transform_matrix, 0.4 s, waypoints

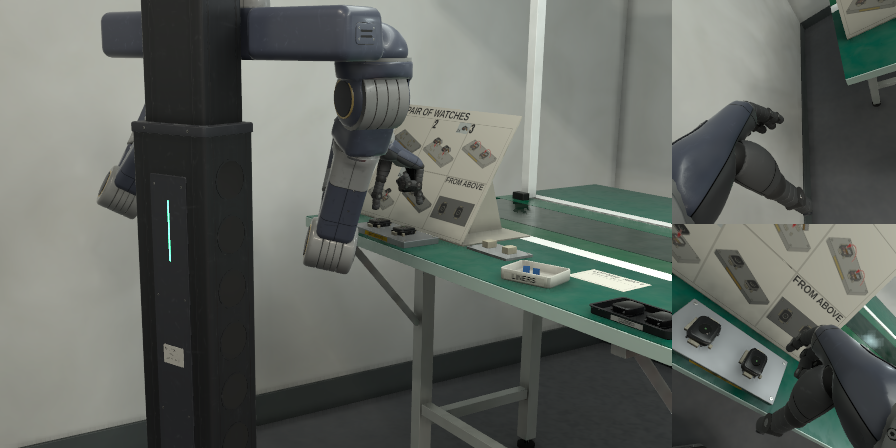R 405 -65 91, 0 0 -100, 92 -39 0, 65, tips 16 -8 123, 16 101 124, 6 44 74, -10 40 66, -21 39 60. L 375 419 140, 0 0 -100, -100 0 0, 96, tips 15 12 123, 21 -106 124, 4 -106 125, -13 -107 122, -28 -104 102. Base. Camera -1082 -975 411, 79 57 -21, 58 -81 0
right matrix: 0.394 0.919 0.003 0.405 0.919 -0.394 0.001 -0.065 0.002 0.003 -1.000 0.091; gripper: 0.065; thumb: 0.016 -0.008 0.123; index: 0.016 0.101 0.124; middle: 0.006 0.044 0.074; ring: -0.010 0.040 0.066; little: -0.021 0.039 0.060
left matrix: 0.001 -1.000 -0.002 0.375 -1.000 -0.001 -0.003 0.419 0.003 0.002 -1.000 0.140; gripper: 0.096; thumb: 0.015 0.012 0.123; index: 0.021 -0.106 0.124; middle: 0.004 -0.106 0.125; ring: -0.013 -0.107 0.122; little: -0.028 -0.104 0.102
base: 0.000 0.000 0.000

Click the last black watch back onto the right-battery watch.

right matrix: 0.394 0.919 0.002 0.345 0.919 -0.394 0.000 -0.080 0.001 0.002 -1.000 0.127; gripper: 0.058; thumb: 0.015 -0.003 0.124; index: 0.015 0.096 0.125; middle: 0.006 0.044 0.075; little: -0.021 0.039 0.059
left matrix: 0.000 -1.000 0.000 0.376 -1.000 0.000 -0.002 0.419 0.002 0.000 -1.000 0.140
